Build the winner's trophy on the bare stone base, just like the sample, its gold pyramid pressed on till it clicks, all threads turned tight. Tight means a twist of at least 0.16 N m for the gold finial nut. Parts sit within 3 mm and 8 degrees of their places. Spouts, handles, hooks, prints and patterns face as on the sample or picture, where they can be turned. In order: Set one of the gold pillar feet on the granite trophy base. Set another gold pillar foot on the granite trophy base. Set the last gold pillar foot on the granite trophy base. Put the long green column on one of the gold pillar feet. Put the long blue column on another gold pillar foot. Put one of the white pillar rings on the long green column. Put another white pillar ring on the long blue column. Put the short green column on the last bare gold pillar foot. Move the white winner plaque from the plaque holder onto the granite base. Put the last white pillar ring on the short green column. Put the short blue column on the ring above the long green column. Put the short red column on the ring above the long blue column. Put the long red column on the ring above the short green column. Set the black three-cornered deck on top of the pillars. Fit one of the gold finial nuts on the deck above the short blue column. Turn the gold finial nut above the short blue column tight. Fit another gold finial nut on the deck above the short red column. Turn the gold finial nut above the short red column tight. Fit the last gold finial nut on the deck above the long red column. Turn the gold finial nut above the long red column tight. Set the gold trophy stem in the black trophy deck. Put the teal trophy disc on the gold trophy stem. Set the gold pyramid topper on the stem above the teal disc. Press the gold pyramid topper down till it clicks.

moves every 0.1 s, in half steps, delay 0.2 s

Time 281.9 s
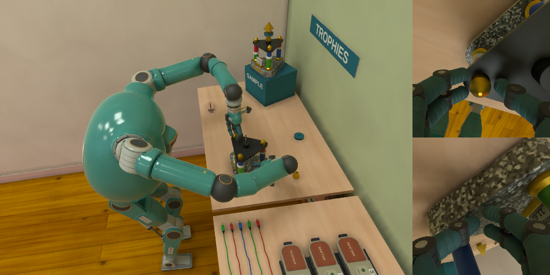C542 R530752473460570559409463482003t500490645i512510647m488510647e493691400 L509721499500600500555500416027t500523645i512479647m488479647e484664569

L502500501500398500500
L502500501500398500500
Rt500491503 L499500502500398500500
L500500500500398500500e499488502
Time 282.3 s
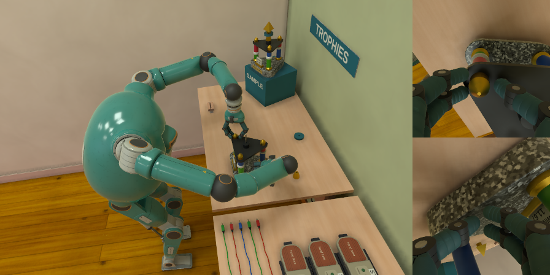C542 R530752473460570559409463482003t500490645i512510647m488510647e493691400 L509721499500600499598500479027t500523645i512479647m488479647e484663569

L500500500500398500500
L499500502502398501500
Rt500490503 L500500500500398500500
L500502500500400500500
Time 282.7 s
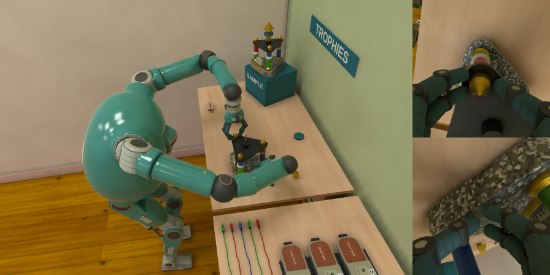C542 R530752473460570559409463482003t500490645i512510647m488510647e493692400 L509721499500600500585500553027t500523645i512479647m488479647e484661570

L500500500500398500500
L500500500500406500500e499486497
L500500500500442500500
hold
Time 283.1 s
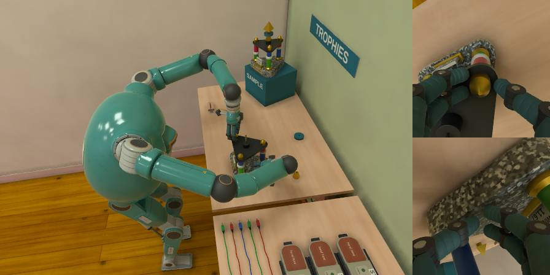C542 R530752473460570559409463482003t500490645i512510647m488510647e493692399 L508721499501600500526500596027t500523645i512479647m488479647e484659569

hold
L502502501500500500500
hold
Lt500496500i500504500m500504500
L503500499500502500500t500495500i500505500m500505500
L503500499500504500500t500495500i500505500m500505500
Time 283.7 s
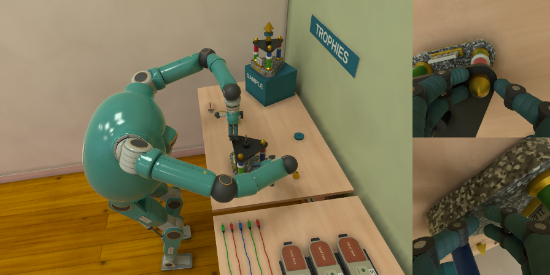C542 R530752473460570559409463482004t500489645i512510647m488510647e493692399 L508721499501600500517500598027t500523645i512479647m488479647e483659569

L500500500500506500500t500495500i500505500m500505500
L500500500500510500500t500498500i500505500m500505500
Rt500491504 L502502501500520500500t500501500i500505500m500501500
L502502501501534503500t500496499i500502499m500503499
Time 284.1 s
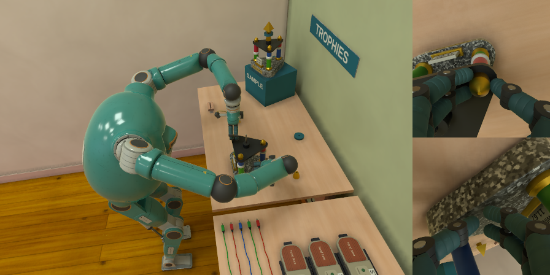C542 R530752473460570559409463482004t500489645i512510647m488510647e493692399 L508721499501600500521500598017t500518646i512484647m488483647e483659569

L502502501501564503500t500490496i500505497m500507497
L503502499500592500500t500485494i500509496m500511496
L503500499500606500500t500488495i500507497m500509496
Rt500491503 L501500498500610500500t500489496m500509497
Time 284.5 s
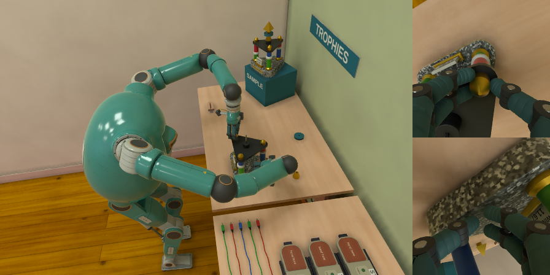C542 R530752473460570559409464482004t500489645i512510647m488510647e493692399 L509721499500600500555500583015t500517645i512485646m488484647e484661569

L501500498500610500500t500488495i500508497m500510496
L501500498500610500500t500486495i500509497m500511496
L501500498500610500500t500485494i500510497m500512496
L501500498500610500500
